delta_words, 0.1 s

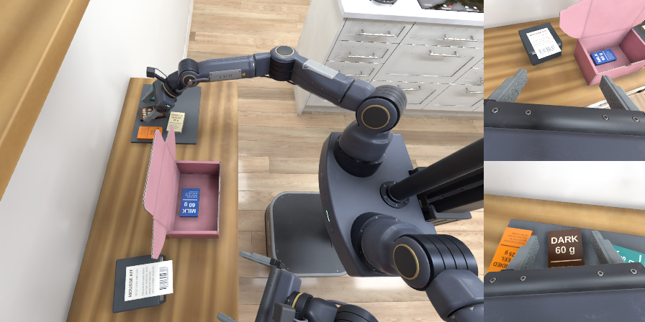R -299 712 543, -75 63 -20, -25 1 97, 79. L 26 544 -20, -76 58 30, 37 0 93, 110. Base. Camera 1614, 6 90 43, 100 -7 0

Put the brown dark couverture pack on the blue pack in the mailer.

R left 5 down 13 near 1 tipaway 0 L right 0 B500500500
